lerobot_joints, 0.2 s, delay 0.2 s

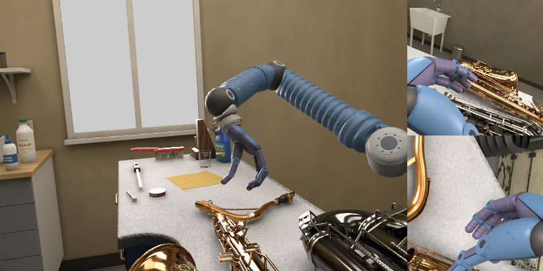R joints 46 127 -37 121 -29 67 49, 433 -586 136, 54 -1 -84, -39 88 -26, 54, tips 15 7 144, 23 76 142, 6 76 142, -10 77 137. L joints 83 35 -31 129 76 -77 97, 540 4 347, -10 -87 -49, -99 14 -4, 116, tips 15 27 139, 23 -111 142, 6 -111 142, -11 -111 137. Torso joints 233. Camera 1252 -172 415, -84 -52 -16, -52 85 -5
{"right_j1.pos": 45.5, "right_j2.pos": 126.8, "right_j3.pos": -37.4, "right_j4.pos": 120.9, "right_j5.pos": -29.4, "right_j6.pos": 67.2, "right_j7.pos": 48.9, "right_grip.pos": 47, "right_thumb_x.pos": 15.3, "right_thumb_y.pos": 6.7, "right_thumb_z.pos": 143.7, "right_index_x.pos": 23.0, "right_index_y.pos": 75.7, "right_index_z.pos": 142.1, "right_middle_x.pos": 5.9, "right_middle_y.pos": 76.3, "right_middle_z.pos": 142.0, "right_ring_x.pos": -10.4, "right_ring_y.pos": 77.0, "right_ring_z.pos": 137.5, "left_j1.pos": 83.2, "left_j2.pos": 35.2, "left_j3.pos": -30.7, "left_j4.pos": 128.5, "left_j5.pos": 76.5, "left_j6.pos": -77.1, "left_j7.pos": 97.1, "left_grip.pos": 100, "left_thumb_x.pos": 15.1, "left_thumb_y.pos": 26.8, "left_thumb_z.pos": 138.8, "left_index_x.pos": 23.1, "left_index_y.pos": -110.9, "left_index_z.pos": 142.2, "left_middle_x.pos": 6.0, "left_middle_y.pos": -110.8, "left_middle_z.pos": 142.1, "left_ring_x.pos": -10.6, "left_ring_y.pos": -111.5, "left_ring_z.pos": 137.5, "t1.pos": 232.5}

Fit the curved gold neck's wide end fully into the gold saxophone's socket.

{"right_j1.pos": 36.4, "right_j2.pos": 126.4, "right_j3.pos": -30.2, "right_j4.pos": 118.8, "right_j5.pos": -37.2, "right_j6.pos": 79.9, "right_j7.pos": 43.8, "right_grip.pos": 47, "right_thumb_x.pos": 15.3, "right_thumb_y.pos": 6.4, "right_thumb_z.pos": 143.5, "right_index_x.pos": 22.9, "right_index_y.pos": 75.5, "right_index_z.pos": 142.5, "right_middle_x.pos": 5.9, "right_middle_y.pos": 76.3, "right_middle_z.pos": 142.0, "right_ring_x.pos": -10.4, "right_ring_y.pos": 76.8, "right_ring_z.pos": 137.4, "left_j1.pos": 83.2, "left_j2.pos": 35.2, "left_j3.pos": -30.6, "left_j4.pos": 128.5, "left_j5.pos": 76.5, "left_j6.pos": -77.1, "left_j7.pos": 97.1, "left_grip.pos": 100, "left_thumb_x.pos": 15.1, "left_thumb_y.pos": 26.8, "left_thumb_z.pos": 138.8, "left_index_x.pos": 23.1, "left_index_y.pos": -110.9, "left_index_z.pos": 142.2, "left_middle_x.pos": 6.0, "left_middle_y.pos": -110.8, "left_middle_z.pos": 142.1, "left_ring_x.pos": -10.6, "left_ring_y.pos": -111.5, "left_ring_z.pos": 137.5, "t1.pos": 232.5}
